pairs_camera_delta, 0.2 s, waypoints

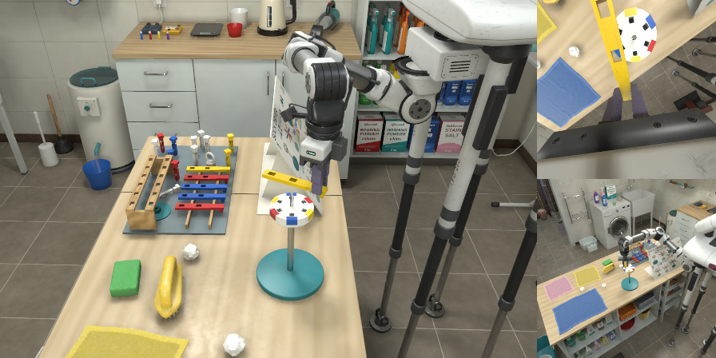R 104 12 962, 0 82 57, 47 -50 73, 17. Base. Camera 1741, -1 -82 -57

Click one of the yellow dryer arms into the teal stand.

position x=-2 y=-2 z=+2 rotation rx=-0.3 ry=+0.2 rz=-0.1 grip=-16 | base forward=+15 left=-23 turn_left=-2.7
